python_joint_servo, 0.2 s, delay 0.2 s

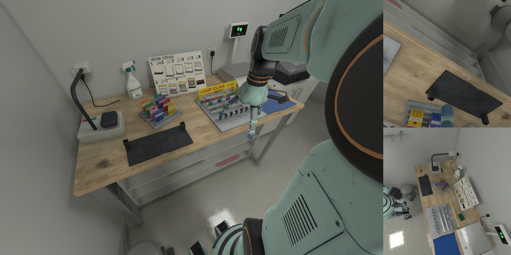R joints 38 -8 109 6 73 -130, 279 -204 275, 0 0 -100, 0 100 0, 142, tips 0 -82 147, 71 41 147, -71 41 147. Torso joints 256. Base. Camera 43 168 626, 60 -37 -71, -52 -85 0
arm.servo_j([0.670, -0.148, 1.899, 0.100, 1.270, -2.264])
arm.gripper.move(0.142)
arm.move_thumb(0.000, -0.082, 0.147)
arm.move_index(0.071, 0.041, 0.147)
arm.move_middle(-0.071, 0.041, 0.147)
torso.move(0.256)
base.move(0.000, 0.000, 0.000)

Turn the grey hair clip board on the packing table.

arm.servo_j([0.642, -0.129, 1.886, 0.097, 1.263, -2.228])
arm.gripper.move(0.124)
arm.move_thumb(0.000, -0.070, 0.147)
arm.move_index(0.061, 0.035, 0.147)
arm.move_middle(-0.061, 0.035, 0.147)
